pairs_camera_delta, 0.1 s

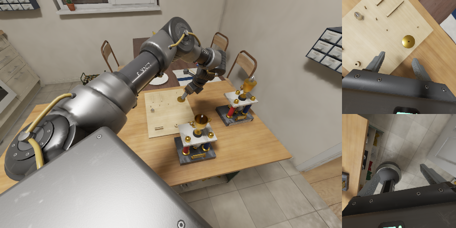R 578 211 312, 0 67 74, 76 48 -44, 110. L 102 -119 800, -31 38 87, 71 -52 48, 74. Base. Head 41 48. Camera 638, 0 -67 -74

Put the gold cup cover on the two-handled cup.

R: position x=+0 y=+0 z=+0 | L: position x=-17 y=-6 z=+68 rotation rx=+0.5 ry=+13.8 rz=+14.5 | base forward=+0 left=+0 turn_left=+0.0
